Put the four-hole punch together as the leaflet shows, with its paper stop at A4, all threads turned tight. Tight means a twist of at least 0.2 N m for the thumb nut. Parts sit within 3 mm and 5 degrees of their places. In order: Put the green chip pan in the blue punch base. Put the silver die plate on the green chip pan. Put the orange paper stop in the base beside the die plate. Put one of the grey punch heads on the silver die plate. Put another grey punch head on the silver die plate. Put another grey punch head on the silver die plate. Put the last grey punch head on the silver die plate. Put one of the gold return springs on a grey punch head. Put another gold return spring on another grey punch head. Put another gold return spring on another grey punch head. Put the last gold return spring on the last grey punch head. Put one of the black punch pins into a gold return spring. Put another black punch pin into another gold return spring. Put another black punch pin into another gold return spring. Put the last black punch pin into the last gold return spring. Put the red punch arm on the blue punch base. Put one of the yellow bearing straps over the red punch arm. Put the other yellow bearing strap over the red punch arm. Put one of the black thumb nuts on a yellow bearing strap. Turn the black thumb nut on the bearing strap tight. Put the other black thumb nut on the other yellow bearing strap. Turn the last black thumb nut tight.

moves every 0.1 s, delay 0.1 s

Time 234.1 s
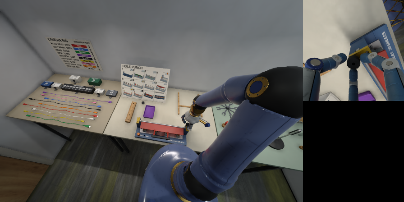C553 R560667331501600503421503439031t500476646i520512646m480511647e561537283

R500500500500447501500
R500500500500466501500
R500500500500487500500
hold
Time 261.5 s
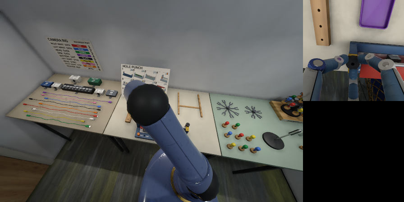C553 R476667345499600502582502443020t500480646i515509646m485508646e497550286

R498498499500496501500t500499500i501500500m499500500
R498499499500494500500t500499500i501500500m499501500
R499499500500487500500t500498499i501500499m498501499
R500500500500478500500t500498500i501500499
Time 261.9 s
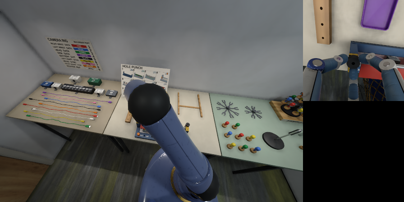C553 R475666345499600502587502450025t500479646i518511648m484509647e498549287

R500500500500463500500m498501500
R500500500500450500500t500501500i500498499
R500500500500445500500t500501500i500498499
R500500500500443500500
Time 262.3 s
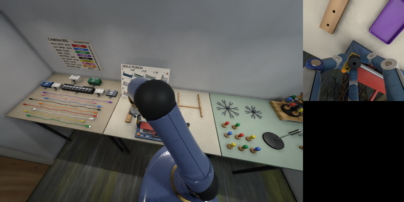C553 R475667345498600501598502518027t500478646i519511646m482510646e503548291

R500500500500443500500
R501499500500443500500
R501499501500443501500i499500500
R500500501500443500500
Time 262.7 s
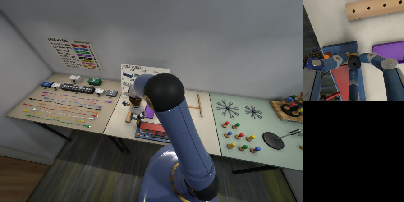C553 R475666345498600499560502580027t500478646i519510646m482510646e509548295

R500500500500443500500
R500500500499443500500i501501500m498501500
R501500500499443500500
R500500500500443500500
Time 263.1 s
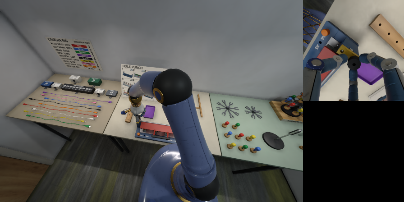C553 R475666345499600498469502595028t500478646i519511646m480511646e514548300

R500500500500443500500t500499500
R500500500500443499500
R500500500500443499500
R500500500500443500500t500499500
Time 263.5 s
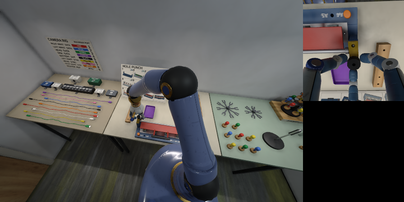C553 R475666345501600499408502540030t500478646i520511646m480511646e518549303

R501500500499443500500
R501500500499443500500
R500500500500443500500
R500500499500443500500
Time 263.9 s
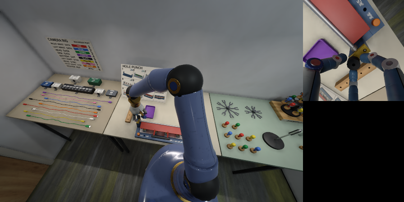C553 R475666345502600500410501457030t500477646i520511646m480511646e524551307

R500500499500443499500
R500501500500443500500
R501500500500443500500
R501500500500443500500
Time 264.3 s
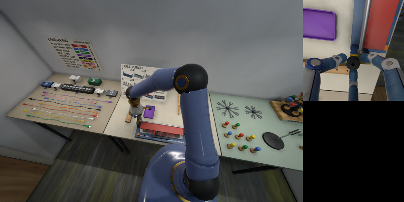C553 R475666345501600502463502407030t500477646i520511646m480511646e530553311

R500500500500443500500
R500500500500447500500
R501500500500466500500
hold
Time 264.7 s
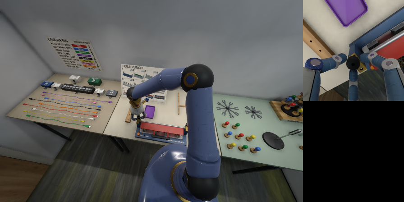C553 R475666345499600503542503410030t500477646i520511646m480511646e535556315

hold
hold
R499500499500501500500t500504500i496498500m504498500
R498499499500502500500
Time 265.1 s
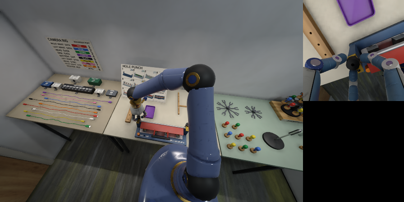C553 R475666345499600503543503410029t500478646i519511646m480511646e535556315

R498499500500503500500m504498500
R499499500500503500500t500498500i501500500m504498500
R500500500500506500500m504498500
R500500500500512500500t500501500i498499500m501500500
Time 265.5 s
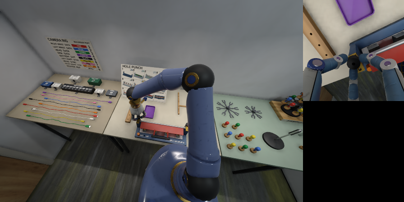C553 R475666345499600503538503408025t500478646i519510647m485509647e535556315

R500500500500524500500t500506498i493496497m505497497
R500499500500536500500t500510496i487493494m510494494
R500499500500547499500t500512495i484492492m514491492
R500499500500553499500
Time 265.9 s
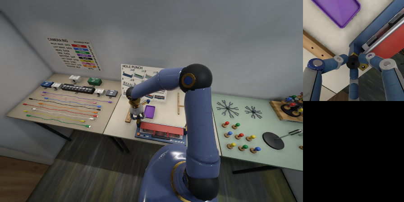C553 R475666344501600502489502401021t500480646i517509646m486509646e530554312

R500499500500554500500
R500498500500555500500m512491493
R500498500500555500500
R500499500500555500500
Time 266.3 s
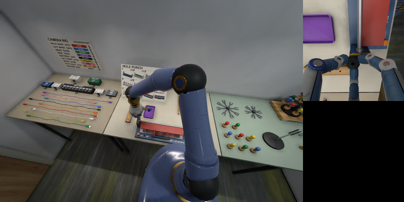C553 R475667345502600499414501448020t500480646i516509646m486509646e525552308

R501498499500555500500
R501498499500555500500
R500499499500555500500
R500498499500555499500
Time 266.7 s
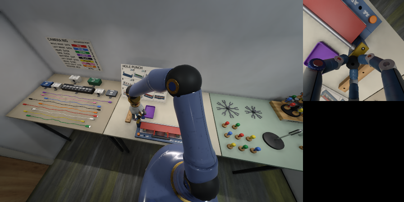C553 R475667345501600498404502527020t500481646i515509646m486509646e520550305

R500498498499555500500
R500499498500555500500
R500498498500555500500
R500498498500555500500i488492493m513490492
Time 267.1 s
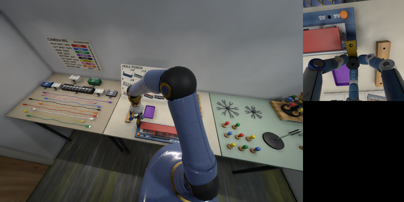C553 R475667345499600497446502584020t500481646i515509646m485509646e515549301

R499498498499555500500
R499498498499555500500
R499498497500555500500
R498498497500555500500
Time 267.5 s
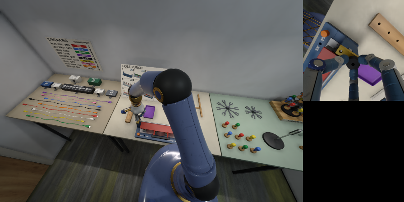C553 R475667345497600498534503594020t500482646i515510646m485510646e511548297

R498498498500555500500
R498498498500555500500
R498498498500555500500
R498498498500555500500i488489493m514489491
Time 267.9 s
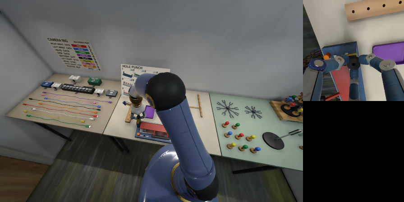C553 R475667345496600500592504539020t500482646i516510646m486510646e506548293

R497498498500555500500
R497498498500555500500
R497498499500555500500
R497498499500551500500i486491492m512487492
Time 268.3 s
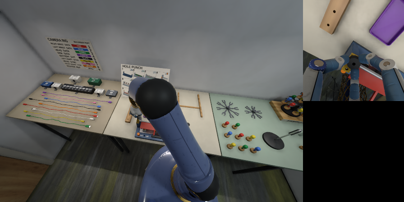C553 R475667345497600502595503468020t500482646i517509647m487511646e500549288

R498498499500532500500
hold
R498498500500501500500i484491492m510487493
hold
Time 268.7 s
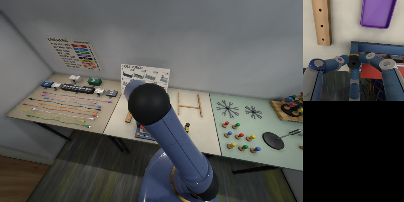C553 R475667345498600502582503443020t500482646i517510647m487511646e497549286

R500500500500500500500
hold
hold
hold
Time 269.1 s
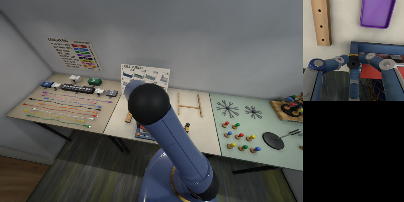C553 R475667345498600502581503442020t500482646i517509646m486510646e497549287

R500500500500500500500
hold
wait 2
Rt500509496i486492493m512490493
R498499500500497500500t500505498i493496497m505495497
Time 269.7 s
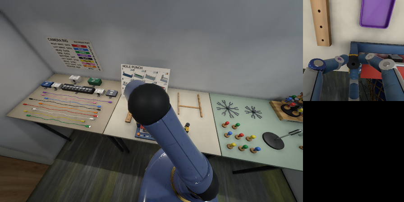C553 R475667345498600502581503441020t500481646i516509646m486509646e497549287

R497498499500495500500t500499500i500500501m500500501
R497498499500495500500i501500500m499500500
R498499499500493500500t500498500i501500499m498500499
R499500500500486500500t500497500i500499498m498500499
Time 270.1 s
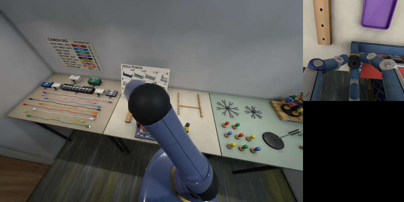C553 R475667345498600502585503447025t500480646i520513648m485511647e498549287

R500500500500478500500t500498500i500499499
R500500500500463500500i500498499
R501500500500449500500i499498499
R501500500499444500500i499498499
